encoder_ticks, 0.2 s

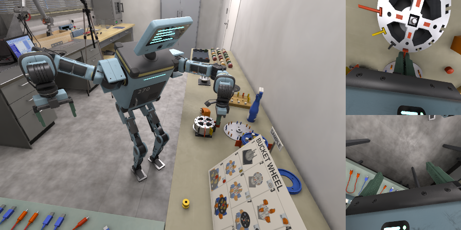R joints 75 125 -37 109 117 -93 -3, 274 -577 240, 0 0 -100, 0 100 0, 110. L joints 121 27 -87 79 89 -92 95, 598 158 81, 0 0 -100, -69 73 0, 3. Torso joints 354. Base. Camera 1066 -606 708, -62 54 -57, 64 77 3
2900,3468,1630,3294,3380,989,2017,110,3423,2360,1053,2943,3065,996,3125,3,354,0,0,2048

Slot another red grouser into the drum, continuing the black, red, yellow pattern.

2900,3468,1630,3294,3380,989,2017,110,3417,2360,1052,2944,3061,1000,3126,0,354,0,0,2048
